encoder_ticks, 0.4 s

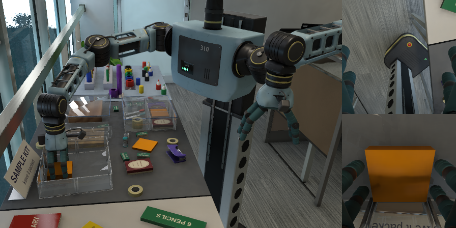R joints 87 17 -111 53 101 -70 -26, 592 -146 826, 0 0 -100, 49 87 0, 81, tips 19 -48 131, 19 49 131, -19 49 131, -19 -48 131. L joints 45 130 -33 135 -58 83 -30, 273 391 1063, 0 0 -100, 67 -74 0, 112, tips 19 66 131, 19 -66 131, -19 -66 131, -19 66 131. Torso joints 683. Base. Camera 964 740 1451, -64 -65 -42, -73 69 4
3033,2238,781,2652,3197,1249,1757,81,19,-48,131,19,49,131,-19,49,131,-19,-48,131,2560,3525,1669,3583,1387,2994,1701,112,19,66,131,19,-66,131,-19,-66,131,-19,66,131,683,0,0,2048

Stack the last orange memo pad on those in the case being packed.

3086,2263,791,2703,3208,1209,1775,81,19,-48,131,19,49,131,-19,48,131,-19,-49,131,2560,3525,1671,3582,1389,2996,1701,112,19,66,131,19,-66,131,-19,-66,131,-19,66,131,682,0,0,2048
